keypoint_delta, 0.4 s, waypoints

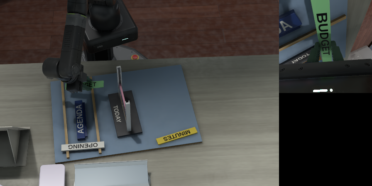R -225 1524 1166, 45 84 29, 2 -34 94, 27. Camera 1619, -1 81 59, 100 1 0

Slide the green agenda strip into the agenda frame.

R515470442554444548559450490
